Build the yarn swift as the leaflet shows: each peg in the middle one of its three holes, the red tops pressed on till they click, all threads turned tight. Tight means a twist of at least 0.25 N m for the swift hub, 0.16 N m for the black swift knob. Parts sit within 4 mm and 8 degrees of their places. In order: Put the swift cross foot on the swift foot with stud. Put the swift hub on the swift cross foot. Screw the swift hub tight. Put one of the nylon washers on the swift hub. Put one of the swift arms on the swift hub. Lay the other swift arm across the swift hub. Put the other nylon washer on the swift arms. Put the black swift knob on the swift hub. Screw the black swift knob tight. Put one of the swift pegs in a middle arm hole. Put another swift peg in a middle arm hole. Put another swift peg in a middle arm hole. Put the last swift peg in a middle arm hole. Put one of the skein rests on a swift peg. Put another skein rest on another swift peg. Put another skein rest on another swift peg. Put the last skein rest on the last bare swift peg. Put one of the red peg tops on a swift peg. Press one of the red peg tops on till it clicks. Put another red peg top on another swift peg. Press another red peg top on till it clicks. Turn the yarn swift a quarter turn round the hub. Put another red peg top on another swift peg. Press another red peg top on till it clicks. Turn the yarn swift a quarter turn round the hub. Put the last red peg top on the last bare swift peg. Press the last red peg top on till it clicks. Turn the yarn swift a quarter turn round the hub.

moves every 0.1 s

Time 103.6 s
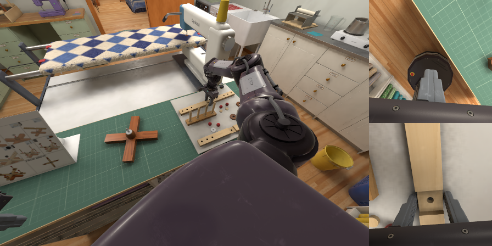C554 R540660409500600500455500589040e551556342 L392599241500600500527500596000e388518167 E456554

R500498499501500500460
hold
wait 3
R500498498
R500497497
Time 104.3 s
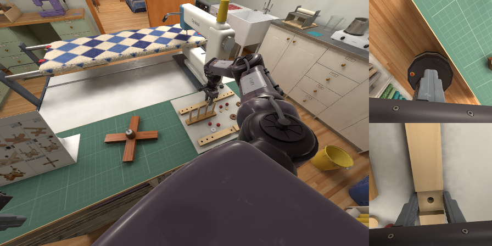C554 R540660409499600500455500589040e552556342 L392599241500600500527500596000e388518167 E456554

hold
hold
hold
R500494498
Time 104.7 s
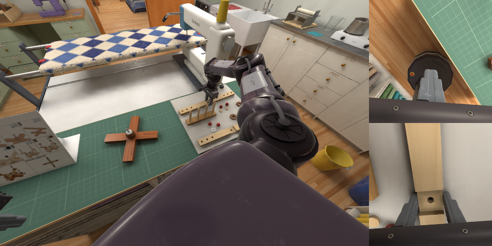C554 R540660409499600500455499589040e552556341 L392599240500600500527500596000e388518167 E456554

R499490498
R494485496500501500500
R487480492
R477478486500502500500
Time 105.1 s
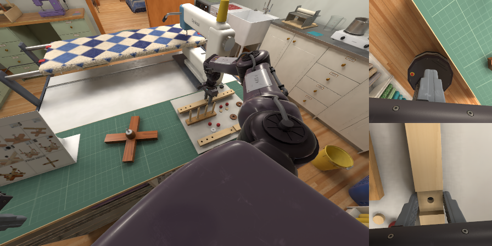C555 R537654407500600500456499590040e555552341 L392599240500600500527500596000e388518167 E456554

R466478481500503500500
R457480477499504500500e498489501
R451481474499504500500e493490503
R448481473500504500500e490491503
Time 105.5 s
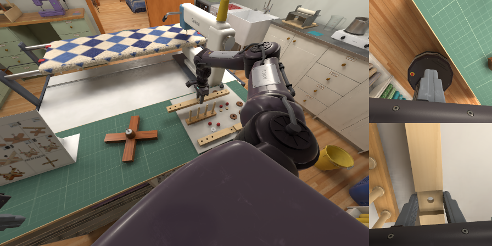C554 R519645399500600500461500592040e557546341 L392598240500600500527500596000e388518167 E456554

R448481473500504500500
R449482473499504500500
R450482473500504501500
R449482473500504501500
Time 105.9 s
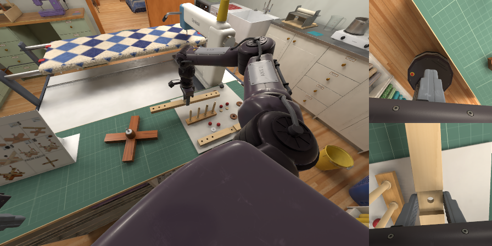C554 R497638387500600500468500595040e551544342 L392598241500600500527500596000e389518167 E456554

R449481473500504500500e468491505
R449481473500504500500e462487504
R449482474500504500500e462481501
R449482474500504501500e460484499
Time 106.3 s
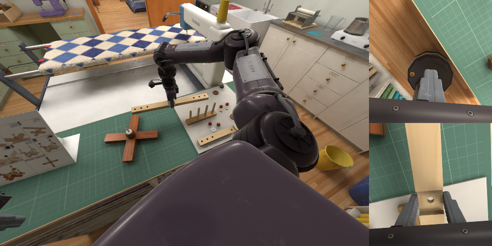C554 R474630376500600500474500597040e537538344 L392598240500600500527500596000e389518167 E456554

R449481474500504501500e457488497
R450484473499504500500e455489494
R450487474500504500500e453492491
R450493474500503500500e452496488
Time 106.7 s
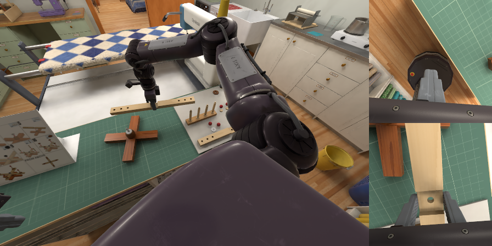C554 R452623365500600500481500598040e519533341 L392598240500600500527500596000e389518167 E456554

R450500473500503501500e449497484
R451506474500504501500
R453509476500504501500
R459510479500504500500
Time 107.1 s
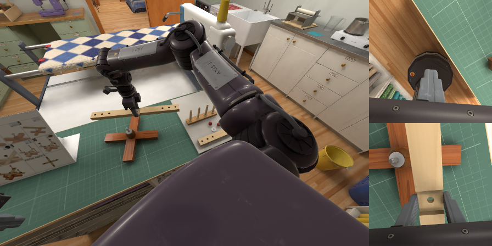C554 R427627353500600500488500599040e494536331 L392598240500600500527500596000e389518167 E456554

R468508483501503500500
R480504488
R491501494500501501500
R498500498
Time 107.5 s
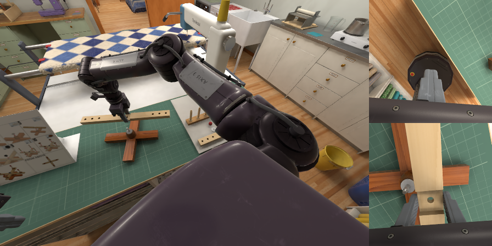C554 R419629349500600500490500600040e489539328 L392598240500600500527500596000e390518167 E456554

hold
hold
R502498499
R502498498
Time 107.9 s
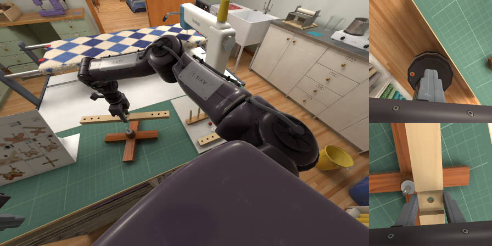C554 R419629348500600500490500600040e488539327 L392598240500600500527500596000e389518167 E456554

R502499494
R503501489
R504502481
R504503476
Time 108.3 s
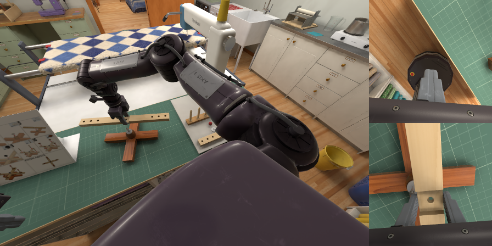C554 R419630344500600500491500600040e490539328 L392598240500600500527500596000e389518167 E456554

R504504478
R504505483
R502504490
R502503495
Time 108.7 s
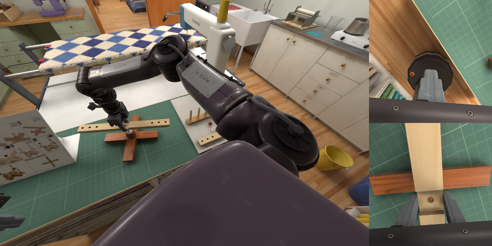C554 R420632336500600500491500600040e491540329 L392598241500600500527500596000e389518167 E456554

hold
hold
hold
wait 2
R503499501
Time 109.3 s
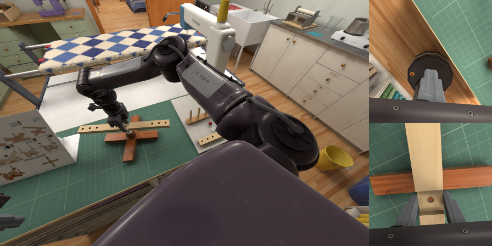C554 R420633336500600500490500600040e491540329 L392598240500600500527500596000e389518167 E456554

hold
hold
R502499500
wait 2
R502501500
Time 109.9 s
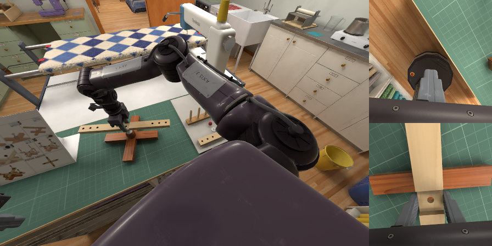C554 R420633336500600500490500600040e491540330 L392598240500600500527500596000e389518167 E456554

R502503500e496500497
R502507499
R501510499
R502514500
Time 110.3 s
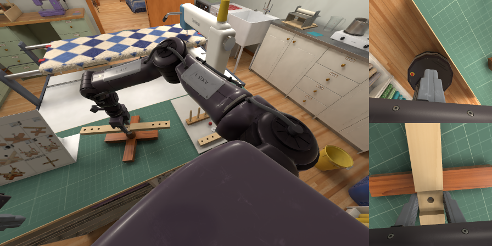C554 R420636336500600500490500600040e490541329 L392598241500600500527500596000e389518168 E456554

R501518500
R501521500
R503521501
hold
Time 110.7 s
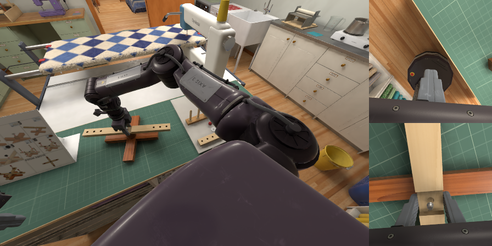C554 R420642336500600500490500600039e489545328 L392598241500600500527500596000e389518168 E456554

hold
hold
hold
R502499500500500500522
hold
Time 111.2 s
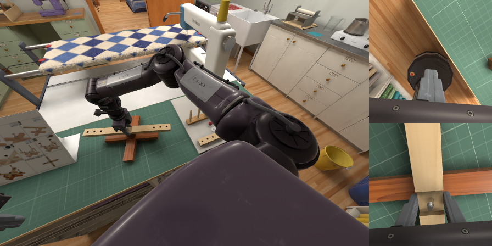C554 R420642336500600500490500600040e489545329 L392598241500600500527500596000e389518167 E456554

R502499499
hold
hold
hold
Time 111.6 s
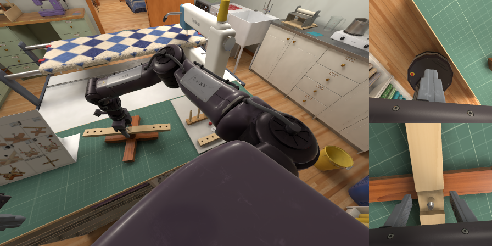C554 R420642336500600500490500600062e489545329 L392598241500600500527500596000e389518168 E456554

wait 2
R501495500
R503489500
R508483503500499500500
R515480507500498500500
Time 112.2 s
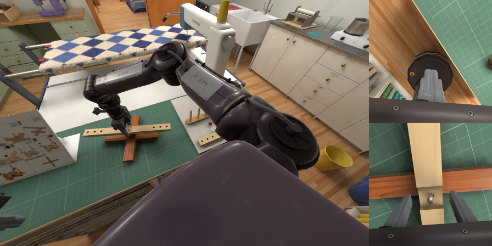C554 R421638337500600500490500599062e491542330 L392598241500600500527500596000e389518168 E456554

R526481513500496500500
R537485518500494500500
R544490522500492500500e537487517
R547494524500492500500e538490515
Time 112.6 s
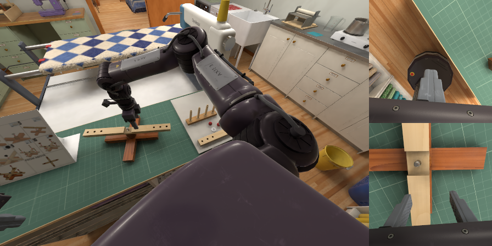C554 R435632345500600501481499598062e505536337 L392598241500600500527500596000e389518167 E456554

R542498521499493500500e535495512
R534500517499494500500e527498508
R522500510500496499500e516499504
R512500505e505499501
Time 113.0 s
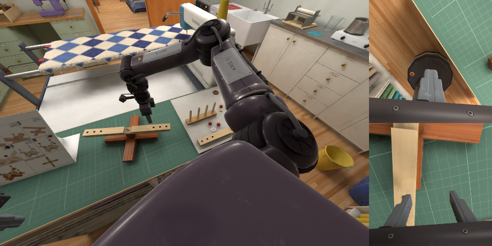C554 R449631352500600500472500596062e518534341 L392598241500600500527500596000e389518167 E456554

R506499502
R502499500
hold
hold
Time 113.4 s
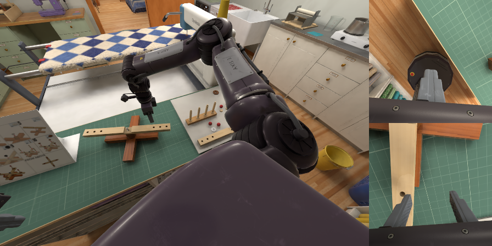C554 R451631353500600500472500596062e519534342 L392598241500600500527500596000e389518167 E456554

hold
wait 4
B500503496
B502512486
B504524471
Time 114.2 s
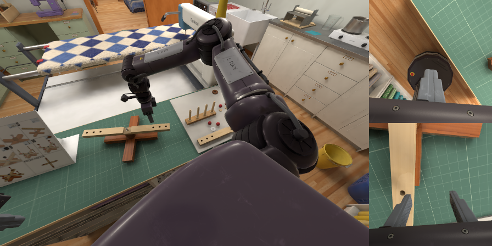C555 R450631353500600500472500596062e518534341 L392597240499600500527500596000e388518167 E456554

B506535456
B508544445
R498499497 B510551437
B511555433
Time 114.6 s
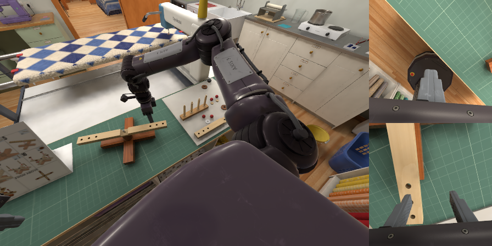C554 R450631353500600500472500596062e518534342 L391598241500600500527500596000e389518167 E456554

B511555433
B511551436
B509545443
B507536454
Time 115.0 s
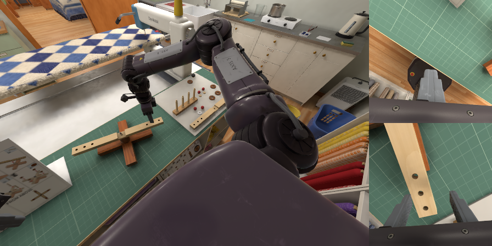C554 R451631353501600500472500596062e519534342 L392598241500600500527500596000e390518168 E456554

B505525468
B502514482
hold
hold
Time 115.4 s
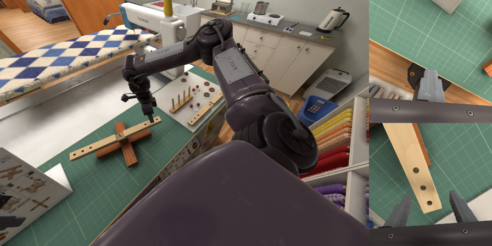C554 R451632353500600500472500596062e520534342 L393598241500600500527500596000e390518168 E456554

hold
hold
hold
hold
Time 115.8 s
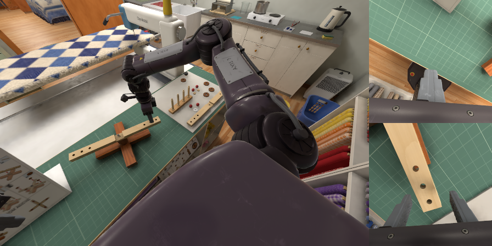C554 R450631353500600500472500596062e518534341 L392598241500600500527500596000e389518167 E456554

hold
hold
hold
R508499503500499500500
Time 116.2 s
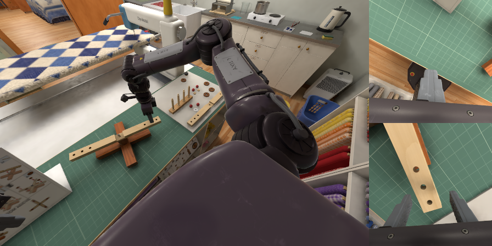C554 R450631353500600500472500596062e519534342 L392598241500600500527500596000e389518167 E456554

R516498507500497500500
R527496513500495500500
R537494518500494500500
R546494522500493500500
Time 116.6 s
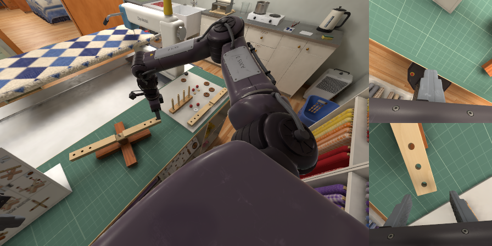C554 R461630358500600500466500594062e529533343 L392598241500600500527500596000e389518167 E456554

R549494524500492500500e538496500
R550494525500492500500e535497498
R549495525500491500500e534498496
R549500524500491500500
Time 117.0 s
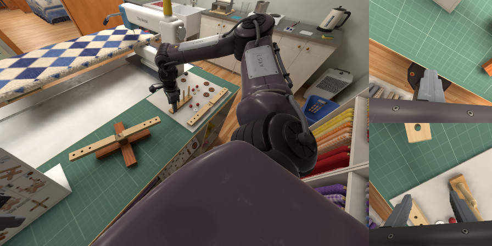C554 R482628370500600500454500589062e546532342 L392598241500600500527500596000e389518167 E456554

R549504524500492500500
R548509524500492500500e528513495
R548512524500492500500
R548515523500492499500
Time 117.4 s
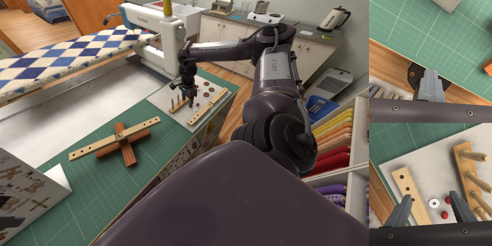C554 R503632381500600500443500582062e560536339 L392598241500600500527500596000e389518167 E456554

R547516523501492499500e515515496
R546516523501492500500e514517496
R548517523501492500500
R546516523501492500500
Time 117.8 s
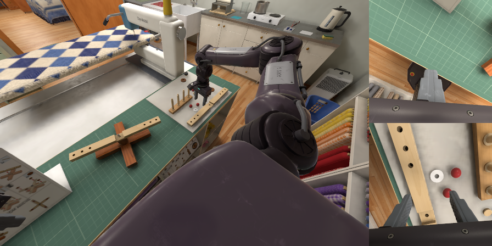C554 R524639391500600500434500575062e567543337 L392598241500600500527500596000e389518167 E456554

R544515522500492500500
R537512518500493500500e497509502
R529509514501494500500e498509502
R519505508e498507501
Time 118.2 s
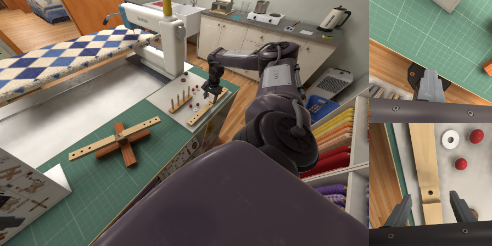C554 R541645400500600500426500567062e567546337 L392598241500600500527500596000e388518167 E456554

R510502504e497504502
R504501501e496502502
Re497503502
hold
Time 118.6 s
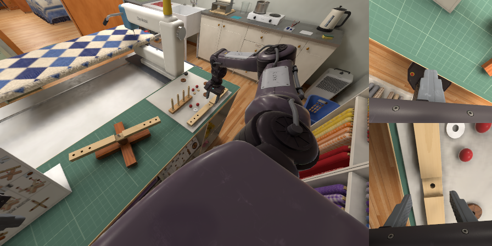C554 R543647402500600500425500567062e567547337 L391598241500600500527500596000e388518167 E456554

hold
R499503498500499500500
R498508498
R498516498
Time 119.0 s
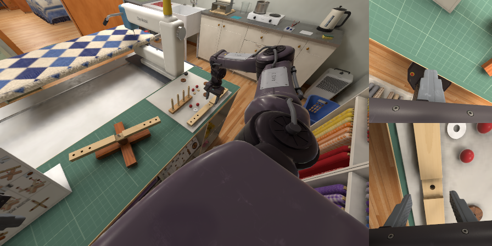C554 R543649402500600500425500566062e566548337 L391598241500600500527500596000e388518167 E456554

R497521498
R498520499
R498515499
R499509499
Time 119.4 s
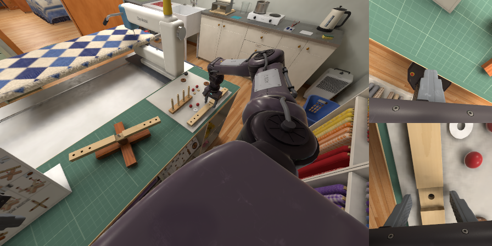C554 R542657402500600500425500566062e562551339 L392598241500600500527500596000e388518167 E456554

R500504498
hold
hold
R500498499500499500460
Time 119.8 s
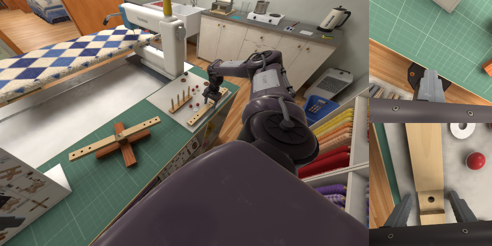C554 R542659402500600500425500566062e562552339 L392598241500600500527500596000e388518167 E456554

R500499499500499500460
R500499498500500500460
hold
R500498499500500500460
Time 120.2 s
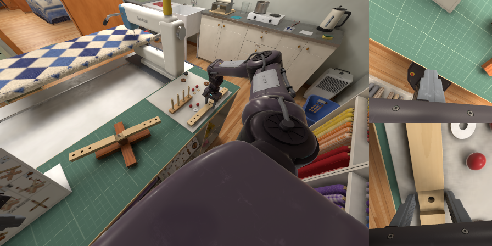C554 R542659401500600500424500566043e562552339 L392598241500600500527500596000e389518167 E456554

R500498499500500500460
R500498498500500500490
R500498498501500500490
R500498498501500500490
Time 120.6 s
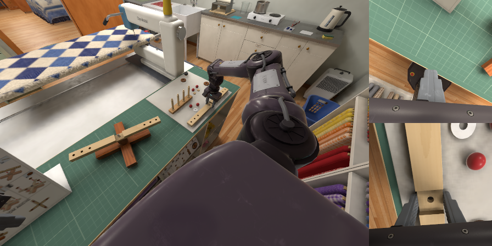C554 R542659401500600500424500565040e562552339 L392598241500600500527500596000e388518167 E456554

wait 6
R500498499
R499497499
hold
R499498498
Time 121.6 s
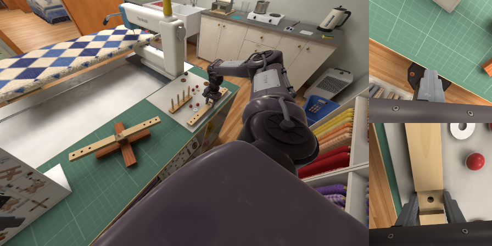C554 R542659401500600500424500565040e562552339 L392598241500600500527500596000e388518167 E456554

hold
hold
R500494499 L501501503500502501522
R500490498 L502503509501504502540
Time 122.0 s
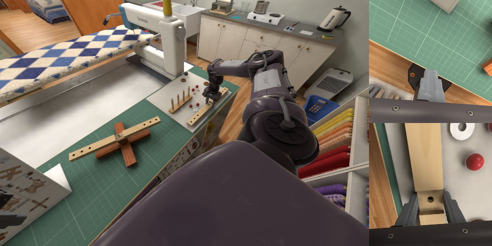C554 R542658401500600501424500565040e563552339 L392598242499600500529500596000e388518168 E456554

R497484496500502500500 L503505517502508503540
R494478492499504500500 L505507524502511504540
R486474485499509501500 L508508528504512505540
R479473476498514502500 L510509528506512504540
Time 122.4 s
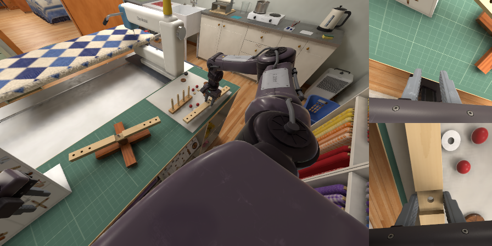C555 R537649397499600500432500573040e567549336 L394601253493600505544499590037e387515177 E456554

R471471468498519502500 L511507524508511501530
R465471463498522503500 L511505520511510498516
R462472460498523503500 L511504516513509496500e497511488
R461474460497524503500 L510504513514508495500e498514482
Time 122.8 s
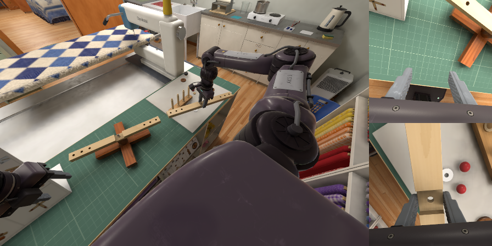C554 R520635379494600498465500594040e576547332 L400604264499597525558481579060e386519175 E456554

R461478460497524504500e503496497 L510503512514507494500
R461482460497524504500e500495500 L511502511514507493500e497523477
R462486460494523504500 L511501510514507492500e497530476
R463488460490522504500 L511501509514507492500
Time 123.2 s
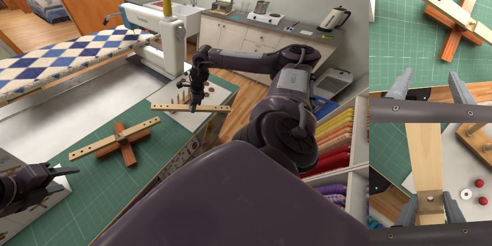C554 R505630365488599495497505600040e576546332 L404605268511590541562461568060e385527168 E456554

R464489461486520504500 L511501508513508492500
R466489462483517505500 L512501507513508492500
R467489464481516507500 L512500508513507492500
R466489464481516509500 L514500507513507492500
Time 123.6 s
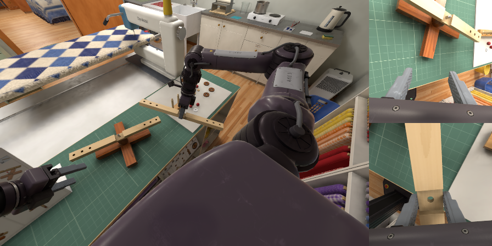C554 R491625349476594475522530593040e573545334 L409606272527579555563442552060e386536160 E456554

R466488464481516510500 L514500506513508491500
R466487465482516512500 L513500505512508491500
R465487465483516513500 L513500505512507491500
R465487465484515514500 L514500505513506491500
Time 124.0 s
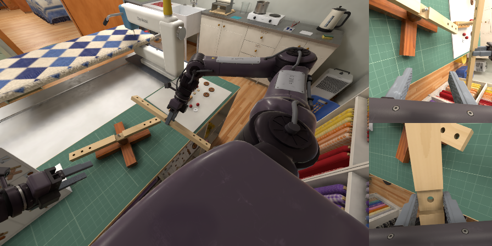C554 R474620332450577461536560571040e577548331 L416606276545560566558424530060e388542156 E456554

R463485465484512516500 L515500504513505490500
R462484463484509518500 L514499504513504490500
R461484461484504519500 L514499503513504490500e499511502
R461483459485499520500e487505509 L515500503513505490500e498513503
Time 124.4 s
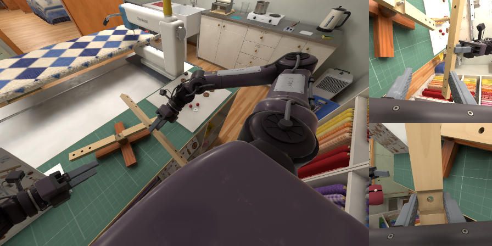C554 R459614318431554451525580554040e578550331 L421606278556542572548413513060e387545156 E456554

R461482458485495521500 L514499503513505490500
R461481458485493522500 L514499502513505490500
R464483460485492521500 L514499501513505490500
R467484463487493520500 L515499500512505490500
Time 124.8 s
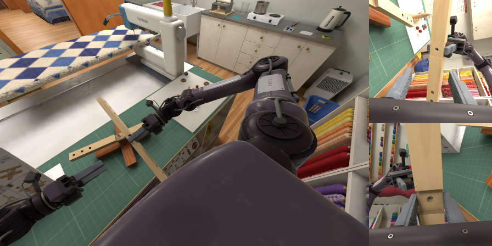C554 R442606300426519436494593535040e567555337 L427606279566518573535407492060e386550160 E456554

R474486469489494517500e465521511 L514499499511504491500
R481490476492495513500 L512499499510504493500
R488494485495497508500 L509499499508503495500
R494496491 L507499499506502496500
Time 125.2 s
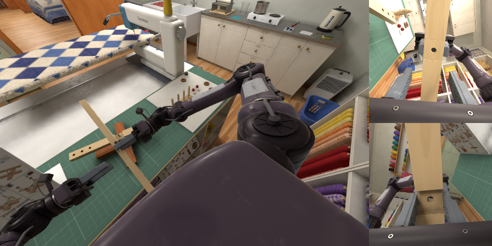C554 R435603292428501430477594524040e555562340 L432606279571502570525406477060e384555165 E456554

hold
hold
R501499499
L501499500
hold
